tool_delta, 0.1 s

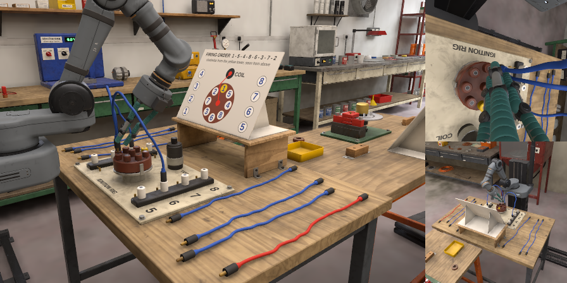R -274 292 1012, -59 81 -1, -80 -58 -12, 19. Base. Camera 446, 0 29 96, 100 1 0

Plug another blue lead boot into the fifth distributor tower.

R500497504500500500482
